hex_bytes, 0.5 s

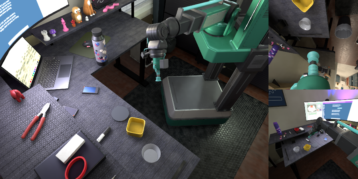R 101 562 509, 6 80 -59, 68 40 61, 40. Camera 838, 0 77 63, 100 0 0

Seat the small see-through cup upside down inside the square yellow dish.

82D7AED32A12994480000
